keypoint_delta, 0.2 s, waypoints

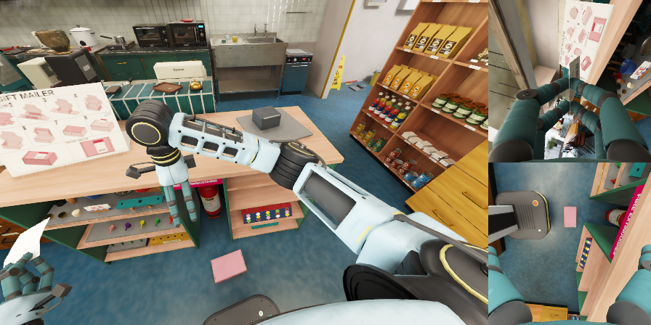R -168 382 263, 0 100 0, -34 0 94, 112, tips 19 -93 114, 19 92 115, -19 94 113, -19 -93 114. L -512 432 99, -57 -17 80, 7 96 26, 0, tips 19 5 131, 19 -6 130, -19 -5 130, -19 7 130. Base. Head -20 45. Camera 1374, 0 71 71, 100 0 0

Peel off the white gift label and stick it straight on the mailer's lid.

R500523500500500500500500500t500499499i500502498m500500500r500498498 L500523500t500492496i500513494m500513492r500486492 B500500500
